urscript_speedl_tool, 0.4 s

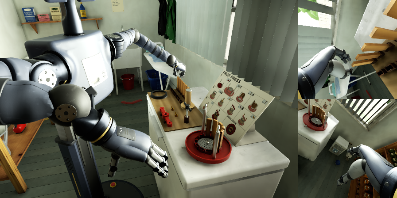R -45 341 301, 0 100 0, 99 0 16, 96, tips 15 -12 123, 21 106 124, 4 106 125, -13 107 122, -28 104 102. L 217 518 1400, -12 79 61, -98 -1 -19, 24, tips 15 -27 124, 24 -66 125, 6 -66 125, -10 -40 66, -22 -40 59. Base. Camera 667, -2 46 89, 100 5 0

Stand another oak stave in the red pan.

speedl(in_tool([0.000, 0.000, 0.000, 0.00, 0.00, 0.00]), a=5) # right
rq_move(0) # right
set_thumb([0.000, 0.000, 0.000]) # right
set_index([0.000, 0.000, 0.000]) # right
set_middle([0.000, 0.000, 0.000]) # right
set_ring([0.000, 0.000, 0.000]) # right
set_little([0.000, 0.000, 0.000]) # right
speedl(in_tool([0.034, -0.001, 0.040, 0.02, 0.01, -0.01]), a=5) # left
rq_move(223) # left
set_thumb([0.000, -0.017, 0.000]) # left
set_index([0.000, 0.016, 0.000]) # left
set_middle([0.001, 0.017, 0.000]) # left
set_ring([0.000, 0.000, 0.000]) # left
set_little([0.000, 0.000, 0.000]) # left
set_base([0.000, 0.000, 0.000])
